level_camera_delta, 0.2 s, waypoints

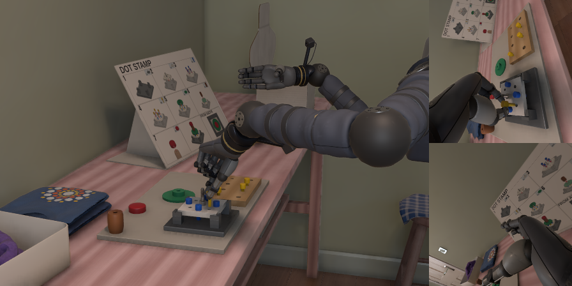R 130 302 1879, -53 -6 -85, -85 3 53, 96, tips 15 -12 123, 21 106 124, 4 106 125, -13 107 122, -28 104 102. L -12 466 1313, -40 91 -6, 21 3 -98, 2, tips 15 -35 125, 16 -59 126, 7 -44 64, -10 -42 58, -22 -42 52. Base. Camera 562, 0 26 96, 100 0 0

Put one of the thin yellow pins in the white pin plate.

R499500500 L500510500500500500498t501492498i501508498m500500500r500500500l500500500 B500500500
